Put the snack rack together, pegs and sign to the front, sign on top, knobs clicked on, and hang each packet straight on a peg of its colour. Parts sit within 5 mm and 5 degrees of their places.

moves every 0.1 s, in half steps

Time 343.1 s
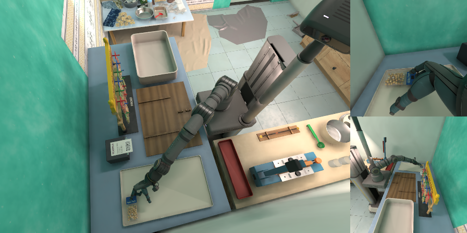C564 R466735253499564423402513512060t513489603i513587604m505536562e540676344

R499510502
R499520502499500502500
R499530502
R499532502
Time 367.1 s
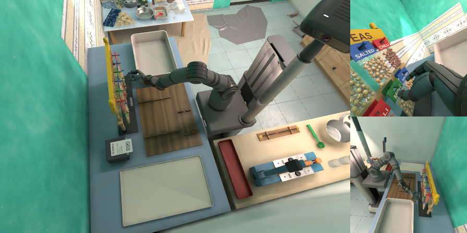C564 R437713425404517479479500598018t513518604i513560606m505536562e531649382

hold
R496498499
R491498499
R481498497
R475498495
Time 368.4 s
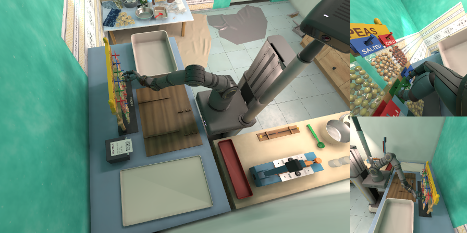C564 R430712423404517479479500598018t513518604i513560606m505536562e529652380

hold
hold
R502500501
R508500503
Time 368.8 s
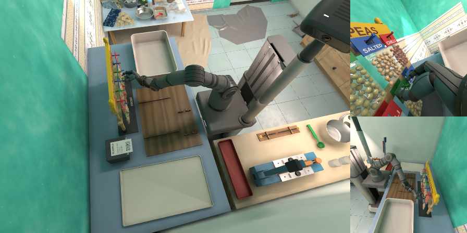C564 R429712423404517480479500598018t513518604i513560606m505536562e529652380

R518502505
R527502506
R533504508
R534504506
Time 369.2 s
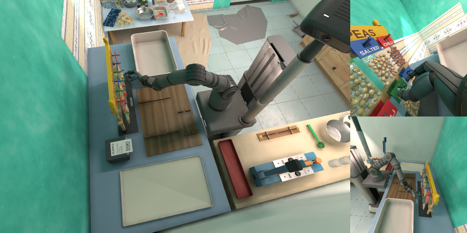C564 R432712424404517480479500598018t513518604i513560606m505536562e530651380

R527502506
R518502505
R509500504
hold
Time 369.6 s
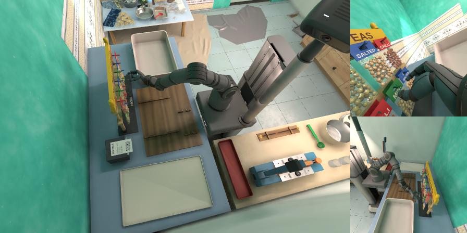C564 R436713425404517480479500598018t513518604i513560606m505536562e531649381

hold
hold
R505488496t500498500i500502500
R513474492501498503500t500493500i500508500
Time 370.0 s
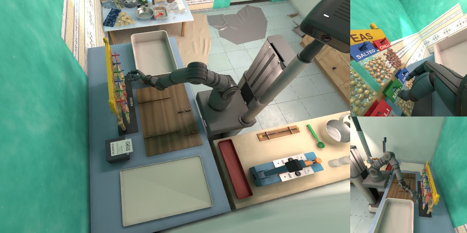C564 R437712425404517480479500598019t513517604i513561606m505536562e531649381

R526448484500496507500t500488500i500512500
R537426477498494511500
R546404471497494512500
R548394465495492514500
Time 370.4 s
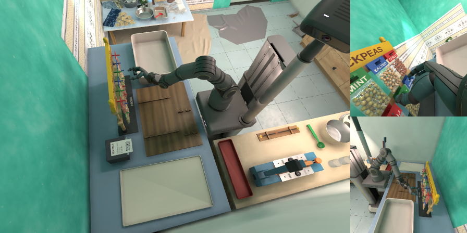C564 R443700421403512477477500597035t512506604i512572606m505536562e539641382

R538392458497494515500
R523396452498496513500
R497404444498498511500
R473412436498500511500
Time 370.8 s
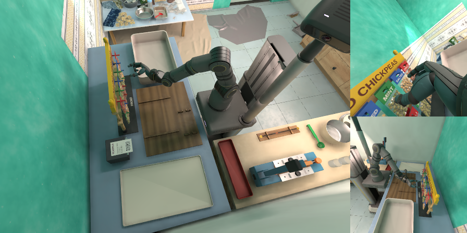C564 R446683413403505475475500597036t512506604i512572606m505536562e553632385

R451420430497502508500
R442430429497504508500e499506470
R447448442
R462464457499502504500
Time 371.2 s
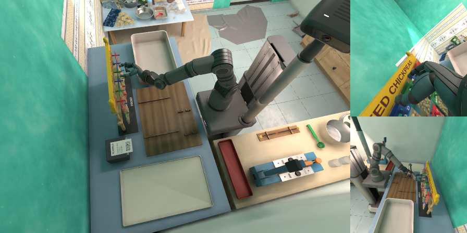C564 R438672402403501476476500597036t512506604i512572606m505536562e554632382

R477478477501502503500
hold
R495496497
hold
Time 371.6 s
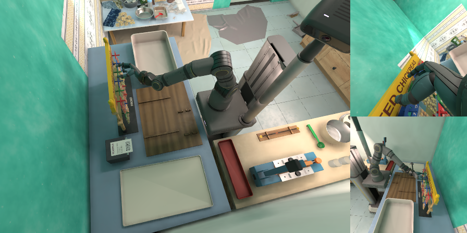C564 R436671400403500477477500597036t512506604i512572606m505536562e554633380

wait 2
R494500501
R488500499
R479500498
R472500495
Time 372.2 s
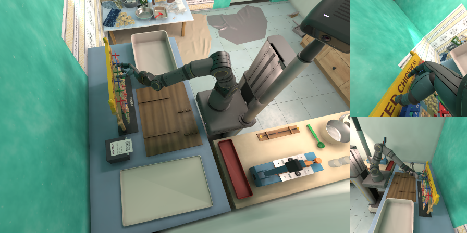C564 R434671400403500477477500597036t512506604i512572606m505536562e552633380

R466500494
R464500492
R464500492
R467500492
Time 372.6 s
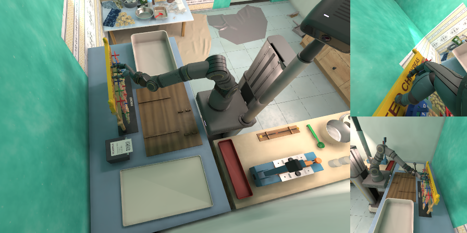C564 R429671399403500477477500597036t512506604i512572606m505536562e549636377

R468500493498500499500
R470500494
R472500495
R476500496
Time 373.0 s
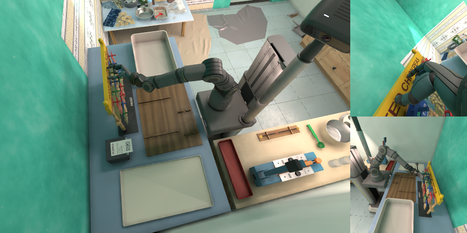C564 R424671398403500477477500597036t513506604i513572606m505536562e545638376

R491500499
R506500502
R512500503i500501499
R515500506i500502499
